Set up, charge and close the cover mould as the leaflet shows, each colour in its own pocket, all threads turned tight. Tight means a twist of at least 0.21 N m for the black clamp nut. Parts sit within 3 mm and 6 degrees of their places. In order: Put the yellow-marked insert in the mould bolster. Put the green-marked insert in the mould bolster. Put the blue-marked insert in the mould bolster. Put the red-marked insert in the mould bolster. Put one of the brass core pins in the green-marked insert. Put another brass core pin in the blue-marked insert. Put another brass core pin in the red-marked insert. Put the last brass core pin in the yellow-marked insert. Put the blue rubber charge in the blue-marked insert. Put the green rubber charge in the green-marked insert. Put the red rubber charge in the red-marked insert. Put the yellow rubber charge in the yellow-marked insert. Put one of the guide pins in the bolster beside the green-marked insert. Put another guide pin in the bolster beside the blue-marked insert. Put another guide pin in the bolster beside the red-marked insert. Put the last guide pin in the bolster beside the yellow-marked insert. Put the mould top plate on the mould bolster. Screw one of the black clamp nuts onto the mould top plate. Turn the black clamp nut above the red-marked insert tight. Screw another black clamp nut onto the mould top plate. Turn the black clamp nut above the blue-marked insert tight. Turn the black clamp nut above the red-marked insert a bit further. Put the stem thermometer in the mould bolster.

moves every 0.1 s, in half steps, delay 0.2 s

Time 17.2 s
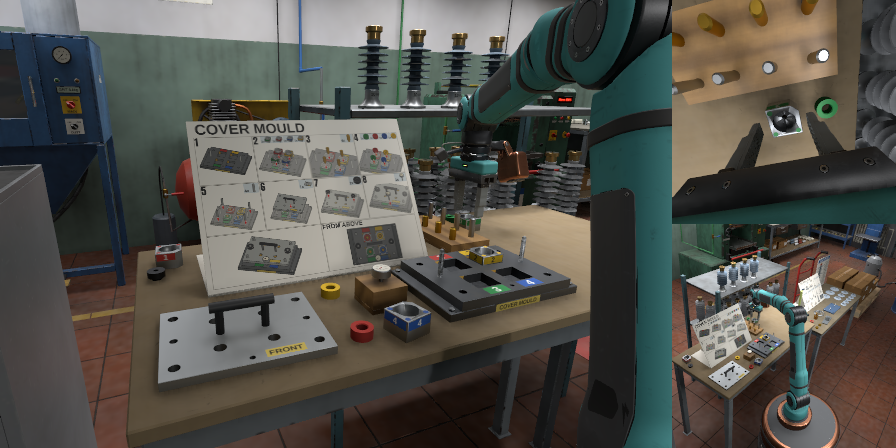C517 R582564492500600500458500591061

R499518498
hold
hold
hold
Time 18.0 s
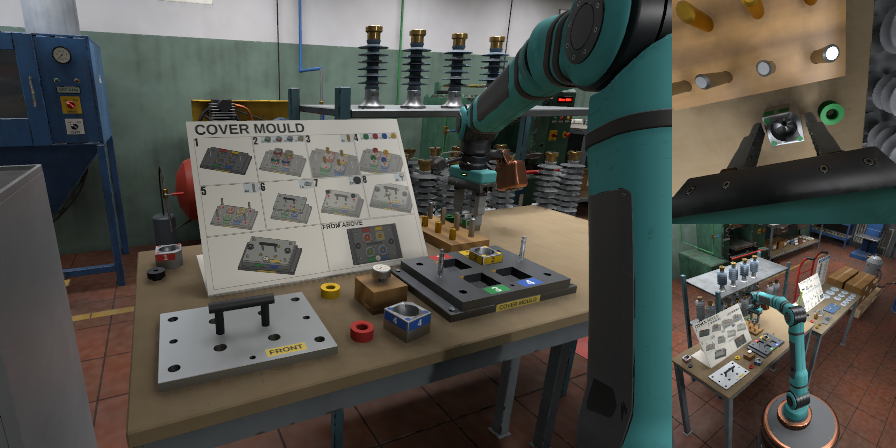C517 R582569493500600500458500591046

R499492498
R499484498502500500490
R499464496
R500442492
R496424481500500500500
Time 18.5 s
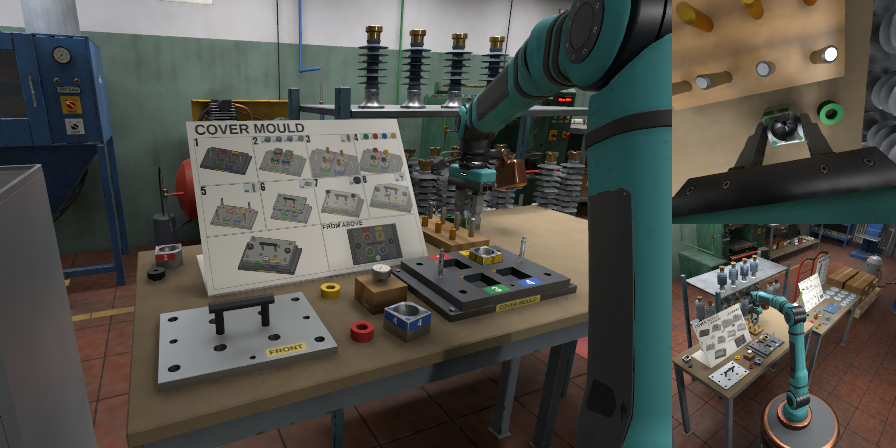C517 R582567492500600500458500591046

R492412465
R485418441
R480430417
R475450396500502500500
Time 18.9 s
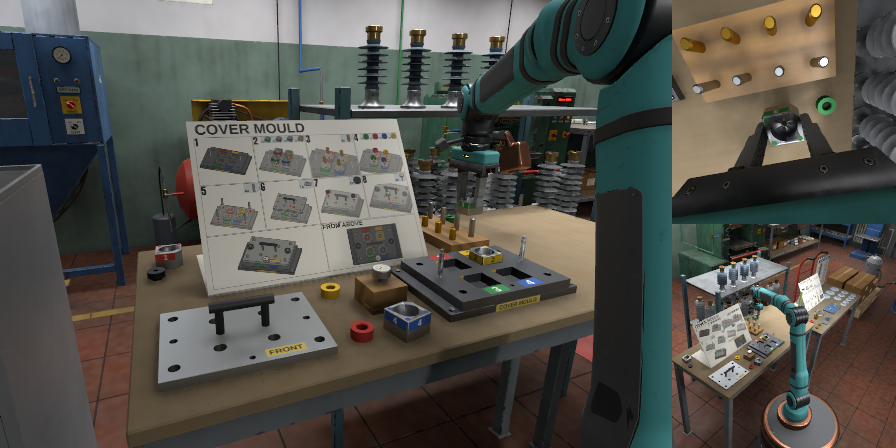C517 R581554487500600500458500591046

R472466383
R471476376
R470484374
R470488374
